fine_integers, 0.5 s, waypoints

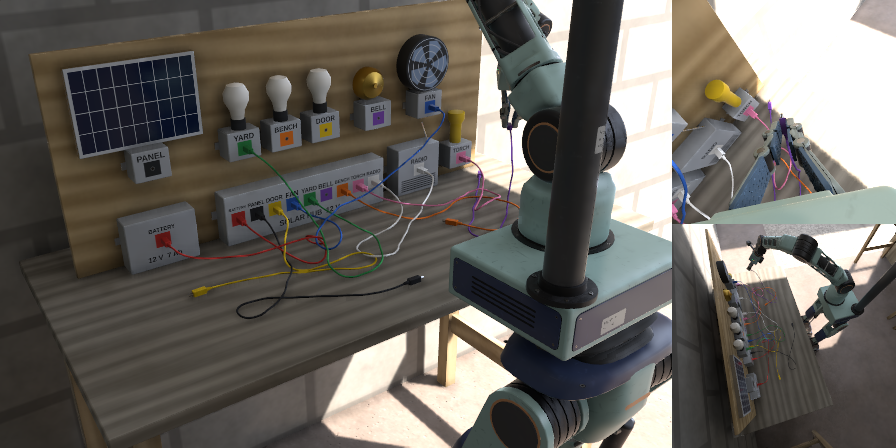R 534 -432 193, 40 -32 -86, -63 -77 -1, 11. Base. Camera -566 803 684, 75 -50 -43, -56 -83 -3
53433,-43203,19302,27056,-9713,7441,1075,0,0,0

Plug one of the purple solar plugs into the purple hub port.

51476,-28792,19887,28554,-6753,7673,73,20,3,-6
